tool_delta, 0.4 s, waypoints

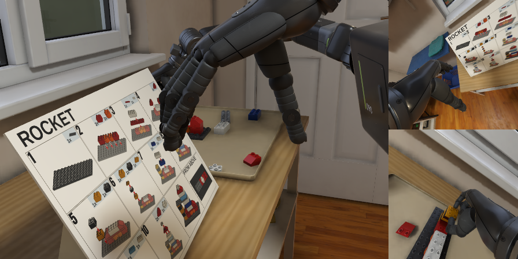R -125 320 1174, -7 98 -16, -95 -2 30, 16, tips 17 25 107, 17 67 108, 6 45 63, -10 42 56, -22 42 51. L 37 127 363, 0 100 0, 100 0 -10, 96, tips 15 12 123, 21 -106 124, 4 -106 125, -13 -107 122, -28 -104 102. Base. Camera 406, -1 32 95, 100 3 0

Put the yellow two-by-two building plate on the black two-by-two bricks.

R499499504501500500485t500510497i502488496m500500500r500500500l501500501 L500499500 B500500500
